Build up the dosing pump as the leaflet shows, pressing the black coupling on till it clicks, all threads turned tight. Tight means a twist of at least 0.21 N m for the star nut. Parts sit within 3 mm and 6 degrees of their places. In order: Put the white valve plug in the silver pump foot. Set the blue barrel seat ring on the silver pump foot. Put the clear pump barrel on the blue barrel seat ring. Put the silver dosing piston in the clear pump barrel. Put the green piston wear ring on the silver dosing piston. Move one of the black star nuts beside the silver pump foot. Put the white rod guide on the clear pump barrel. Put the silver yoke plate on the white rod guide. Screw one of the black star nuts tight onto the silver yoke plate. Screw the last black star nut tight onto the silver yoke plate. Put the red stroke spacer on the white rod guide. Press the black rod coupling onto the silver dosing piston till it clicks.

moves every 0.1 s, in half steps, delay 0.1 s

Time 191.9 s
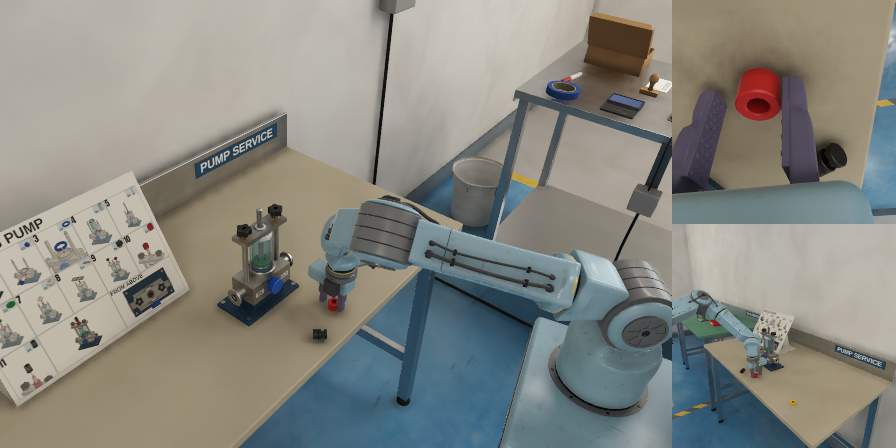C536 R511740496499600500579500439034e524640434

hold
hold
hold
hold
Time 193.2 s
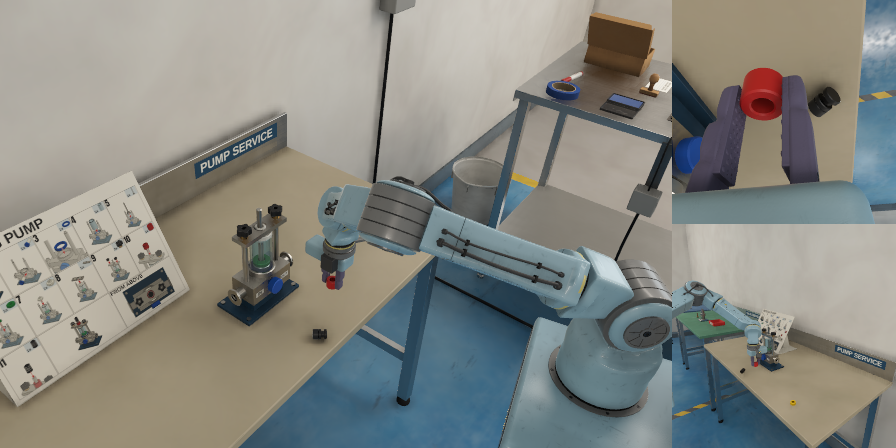C536 R508721496500600500579500439024e527628430

R480398504
R480400504
R480398504
R479400502500498500500
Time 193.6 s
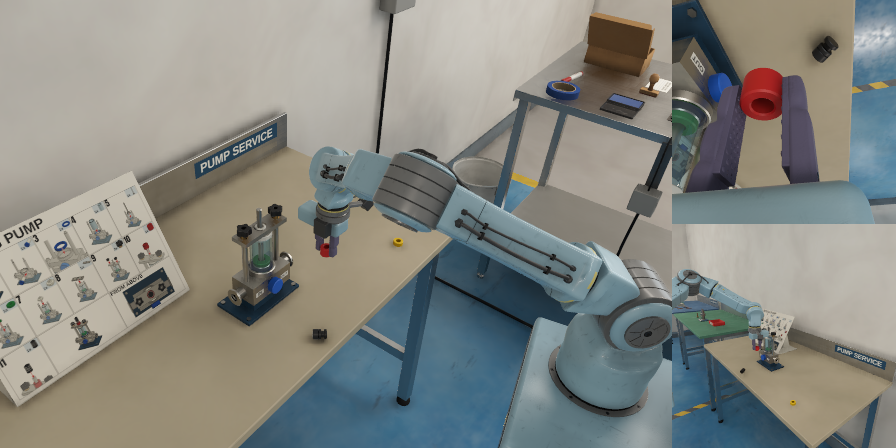C536 R504698497500600500579500438024e532615429

R476402504e520466501
R472406505
R457430507
R439450510
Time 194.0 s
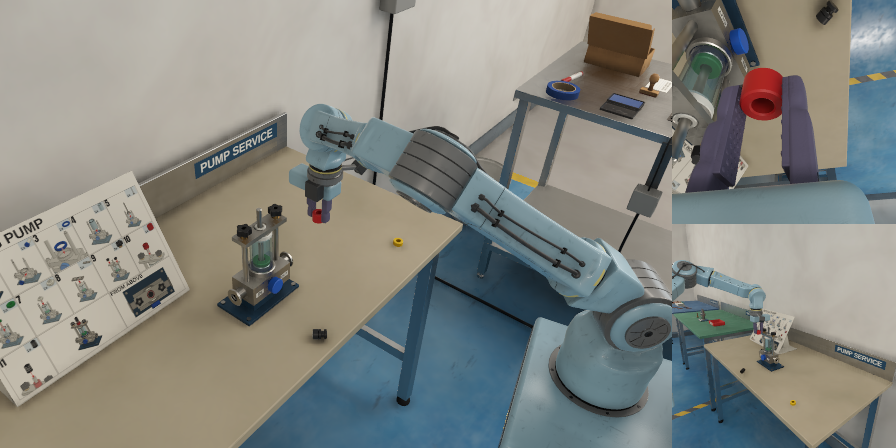C536 R499677497500600500579500439024e537607429

R422478510499500498500
R410494513
R413502514
R423504512
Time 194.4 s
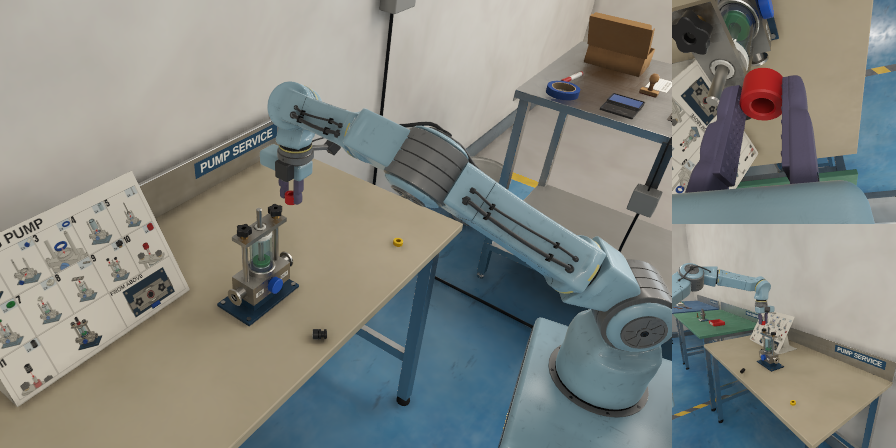C536 R483670500501600500579499439024e535612438

R440506507
R459508506
R480506504
R494502500
